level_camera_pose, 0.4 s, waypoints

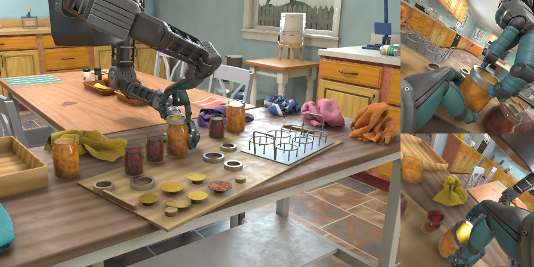R -75 359 1333, 0 100 0, -83 0 56, 80, tips 15 -1 124, 23 94 125, 6 94 125, -10 41 65. L -70 440 1336, -23 44 -87, -97 2 26, 67, tips 15 -6 124, 21 -87 125, 4 -88 125, -12 -86 122. Base. Camera 496, 0 30 95, 100 -1 0
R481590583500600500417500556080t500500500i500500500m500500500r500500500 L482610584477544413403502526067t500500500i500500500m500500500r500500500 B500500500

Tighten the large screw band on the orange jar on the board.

R482590583500600499403499474080 L483610584477544413403502526052t502464494i499521498m501510499r501505500
